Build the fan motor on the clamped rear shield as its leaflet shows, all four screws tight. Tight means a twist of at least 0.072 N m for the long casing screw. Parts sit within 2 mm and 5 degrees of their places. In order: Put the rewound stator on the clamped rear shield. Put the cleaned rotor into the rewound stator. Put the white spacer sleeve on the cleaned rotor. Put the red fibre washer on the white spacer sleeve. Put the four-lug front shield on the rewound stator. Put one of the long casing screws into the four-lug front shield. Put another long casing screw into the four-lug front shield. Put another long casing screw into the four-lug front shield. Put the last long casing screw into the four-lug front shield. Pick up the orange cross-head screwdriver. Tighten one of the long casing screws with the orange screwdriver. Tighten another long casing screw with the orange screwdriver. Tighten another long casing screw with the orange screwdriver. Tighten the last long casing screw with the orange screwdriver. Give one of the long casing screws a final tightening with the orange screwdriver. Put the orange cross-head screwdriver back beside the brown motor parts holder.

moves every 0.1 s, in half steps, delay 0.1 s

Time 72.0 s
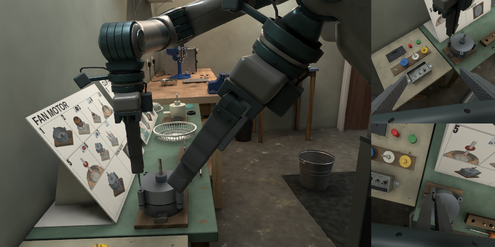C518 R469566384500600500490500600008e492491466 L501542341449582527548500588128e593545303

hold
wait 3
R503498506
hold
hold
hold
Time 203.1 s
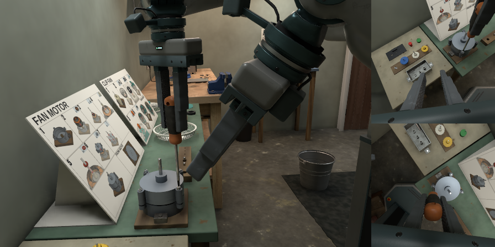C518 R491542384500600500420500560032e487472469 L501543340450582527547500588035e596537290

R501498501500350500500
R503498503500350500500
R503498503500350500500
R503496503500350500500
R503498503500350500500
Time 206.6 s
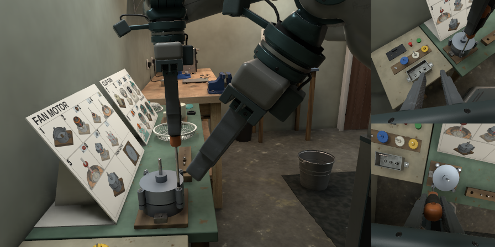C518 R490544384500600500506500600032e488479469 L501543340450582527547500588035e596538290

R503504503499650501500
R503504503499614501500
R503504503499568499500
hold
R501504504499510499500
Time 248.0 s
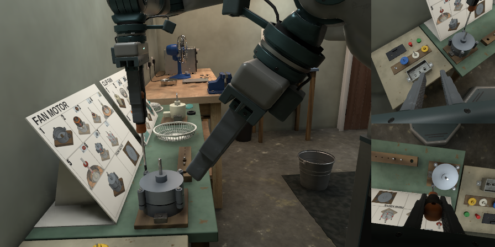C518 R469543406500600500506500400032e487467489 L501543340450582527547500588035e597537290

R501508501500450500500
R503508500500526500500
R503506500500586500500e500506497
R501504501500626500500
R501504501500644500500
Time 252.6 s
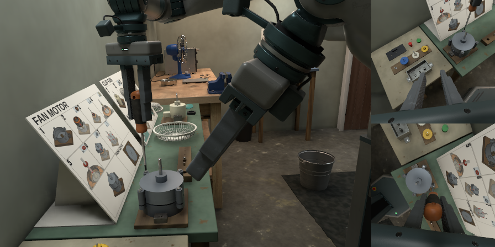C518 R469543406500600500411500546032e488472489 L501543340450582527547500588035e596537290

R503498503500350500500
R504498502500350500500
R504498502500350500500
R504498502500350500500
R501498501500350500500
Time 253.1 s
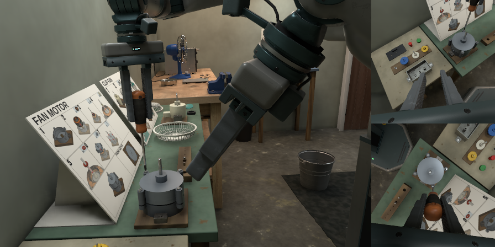C518 R469543406500600500416500445032e487469489 L501543340450582527547500588035e596537290

R501498501500348500500e497482497
R501498501500348500500
R503498503500350500500
R503498503501356501500
R503504503501396501500
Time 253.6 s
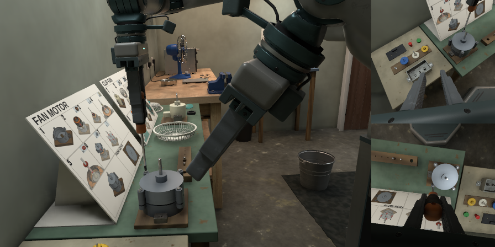C518 R469543406500600500507500400032e487466489 L501543340450582527547500588035e596537290

R503508503501450501500
R501508501500524500500
R501504501500584500500
R501504501500624500500
R501504501500642500500
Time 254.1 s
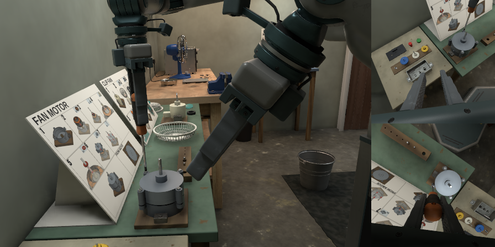C518 R469544406500600500533500406032e487466489 L501543340450582527547500588035e596537290

R501504501500648500500
R503504503499650501500
R503504503499650501500e503516503
R503504503499648501500
R500504503500648500500
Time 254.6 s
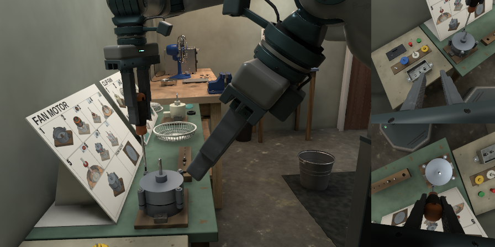C518 R469544406500600500438500422032e487469489 L501543340450582527547500588035e596537290

R500504503500648500500
R501502504500638500500
R503502503499624501500
R503502503499612501500
R503502503500608500500
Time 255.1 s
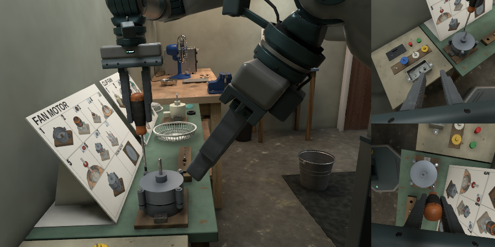C518 R469544406500600500400500508032e488471489 L501543340450582527547500588035e596537290

R503502503500606500500
R503502503500604500500
R503502503500578500500
Re500500500
hold
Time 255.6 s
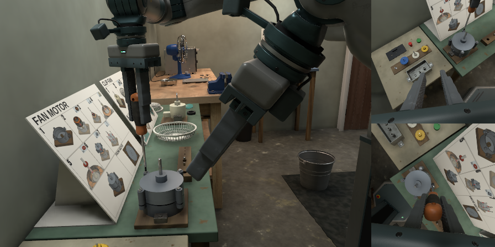C518 R469544406500600500429500570032e488474489 L501543340450582527547500588035e596537290

hold
hold
R503502503500504500500
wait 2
R503496503500496500500
R503488503500482500500
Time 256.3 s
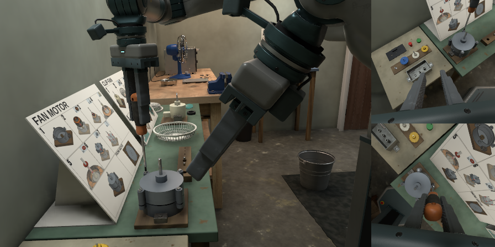C518 R469544406500600500434500575032e488473489 L501543340450582527547500588035e596537290

R504486502500444500500
R507482502500404500500
R514486501500376500500
R521486502500364500500
R531488502500360500500
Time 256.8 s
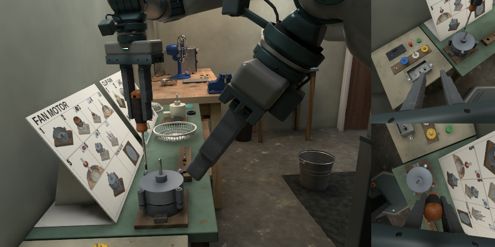C518 R470542406500600500409500541032e488471489 L501543340450582527547500588035e596537290

R540490502500360500500
R548492502499360499500
R557494503500360497500
R559496503501360499500
R561500502500360500500
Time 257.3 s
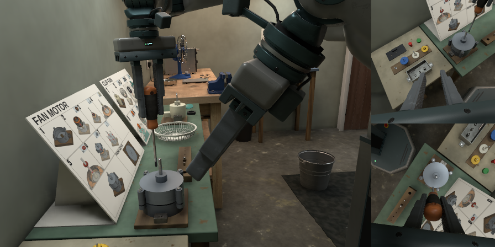C518 R477541406500600500415500447032e487468491 L501543340450582527547500588035e596537290

R557502503500360500500
R551504502500358500500
R544506504501358499500e497486494
R534506502501358499500
R524506503501360499500
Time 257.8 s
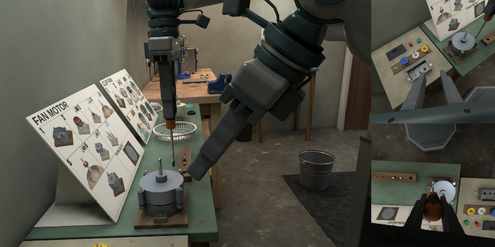C518 R488541406500600500499500400032e487466491 L501543340450582527547500588035e596537290

R514504504500368500500
R508506503500406500500
R504508504
R503510503500484500500
R501510501500506500500
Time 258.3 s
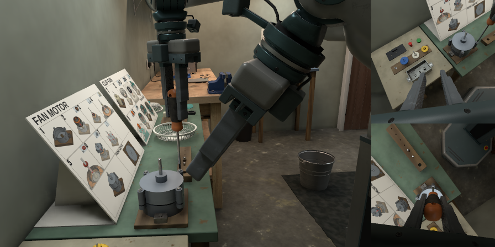C518 R491543406500600500570500429032e487465490 L501543340450582527547500588035e596537290

R501506501500538500500
R501504501500572500500
R501504501500594500500
R501504501500602500500
R503504503500604500500
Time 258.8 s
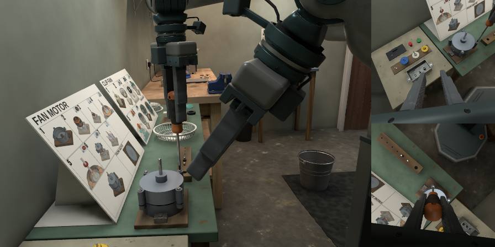C518 R491544406500600500547500412032e487467490 L501543340450582527547500588035e596537290

R503504503500604500500
R503504503499606501500
R503504503500600500500e501510501
R503504503500574500500
hold
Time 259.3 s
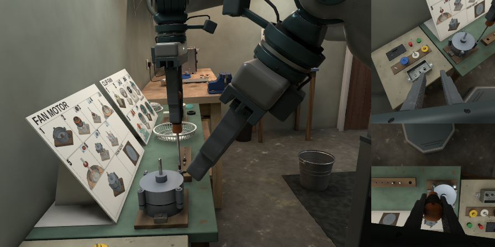C518 R491544406500600500477500403032e488470490 L501543340450582527547500588035e596537290

hold
hold
hold
hold
R503504503500520500500
R501504501500540500500
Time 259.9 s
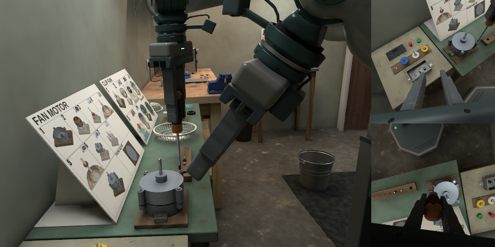C518 R491544406500600500461500408032e488469490 L501543340450582527547500588035e596537290

R501504501500556500500
R501504501500560500500
R501504504500544500500
hold
hold
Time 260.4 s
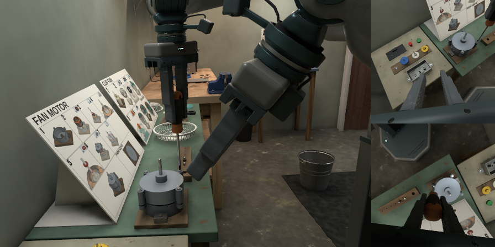C518 R491544406500600500435500424032e488471490 L501543340450582527547500588035e596537290

R503504503500506500500
hold
hold
hold
R503494503500494500500 L501498513501504501500
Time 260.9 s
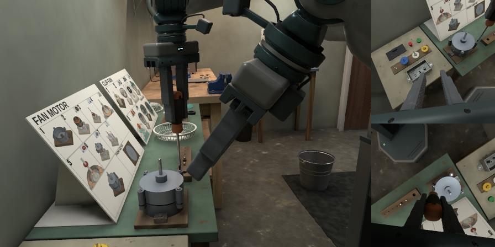C518 R491544406500600500432500427032e488471490 L501543340450582527547500588035e596537290

R503486503499488499500 L500500527503506503500
R501480504499494499500 L499502552507512505500
R501474510496508498500 L498504575508518506500
R500474524489524497500 L497506598511524509500
R498474542479538492500 L496508614512530511500
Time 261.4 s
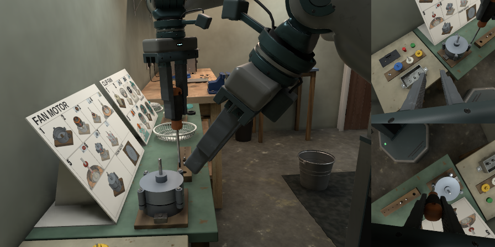C518 R491541406500600499432500426032e488470491 L501544348450580533553498585035e596539293

R495478566462546485500 L495508623515532511500e482530554
R496484590451548479500 L495508629515532511500
R497494610444546477500 L495506629515532511500
R502506625442542477500 L498506629514532512500
R508520633443538476500 L499506627515532511500
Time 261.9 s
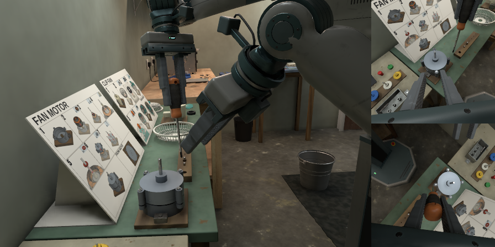C518 R490538421507595470413491452032e498474521 L500546373454572551571495571035e592545303

R512530638446534476500 L500508625515532511500
R514538641450528475500 L498508623515534511500e473522560
R516544642453526475500 L497508622516534512500
R515544632457522477500 L497508622516532512500
R514542617463520480500 L500508622516532512500
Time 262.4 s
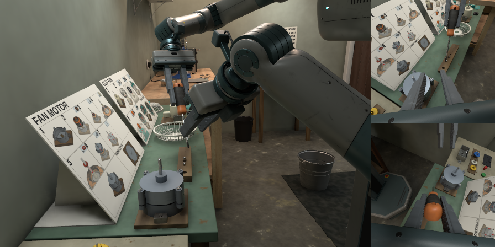C518 R493546450512576436403494475032e531478558 L499548399463563568586494552035e587549314

R513532588472516485500 L501508620515532511500
R510522561482510489500 L501508620515532511500
R505512533490506495500 L500508619515532511500e460508566
L500508616515532511500e460508569
L500510610514528509500
